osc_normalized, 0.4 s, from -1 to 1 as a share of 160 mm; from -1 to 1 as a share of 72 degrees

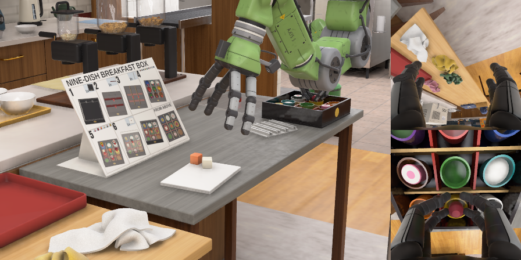R 257 -665 61, 0 0 -100, 95 -30 0, 15, tips 18 -16 145, 18 15 144, -18 22 146, -18 -22 146. L 254 632 323, 27 26 -93, -69 72 0, 126, tips 18 74 147, 18 -74 147, -18 -74 147, -18 74 147. Base. Camera -78 1765 642, 30 -91 -28, -95 -32 0

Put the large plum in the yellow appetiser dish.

[0.000, 0.000, 0.000, 0.000, 0.000, 0.000, 0.17, 0.000, -0.108, 0.009, 0.000, 0.120, 0.008, 0.000, 0.127, 0.015, 0.000, -0.128, 0.015, 0.000, 0.000, 0.000, 0.000, 0.000, 0.000, -1.00, 0.000, 0.000, 0.000, 0.000, 0.000, 0.000, 0.000, 0.000, 0.000, 0.000, 0.000, 0.000, 0.000, 0.000, 0.000]
